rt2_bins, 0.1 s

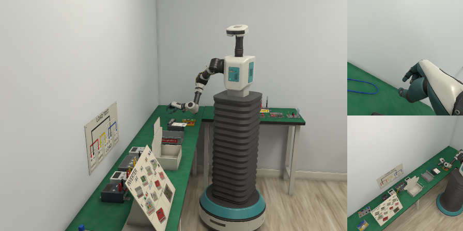R 104 -588 126, 9 -72 -69, 18 -67 72, 8, tips 15 30 124, 16 64 125, 6 43 74, -10 40 66, -22 39 60. Base. Camera 2295 966 920, -79 -54 -30, -56 83 -1

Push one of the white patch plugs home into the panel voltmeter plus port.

0 128 128 128 128 128 128 233 128 128 128 128 128 128 128 128 128 128 128 128 128 128 128 140 136 127
